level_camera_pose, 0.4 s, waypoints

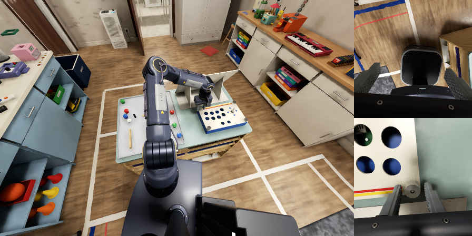R 171 683 534, 0 100 0, -98 0 -22, 38. L -467 378 -148, 0 100 0, 12 0 99, 110. Base. Head -83 57. Camera 754, 0 83 55, 100 0 0
R543671384500600500402500478038 L383594213500600500512500599110 B500500500 E500500

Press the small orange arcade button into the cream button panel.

R543650384 E501500
